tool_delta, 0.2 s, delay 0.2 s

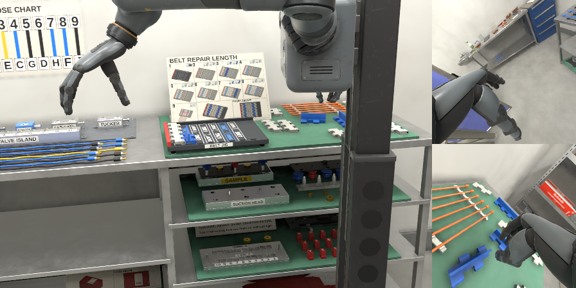R 426 487 2040, -1 100 1, 93 1 36, 23, tips 17 27 123, 25 67 124, 6 66 125, -14 67 121. L -258 244 1056, 0 100 0, 94 0 33, 96, tips 17 13 122, 29 -106 123, 6 -107 125, -18 -107 121. Base. Camera 598, -1 31 95, 100 3 0

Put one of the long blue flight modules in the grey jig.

R500498499500500500501t500500500i500500501r500500500 L499498502500500500500 B500500425
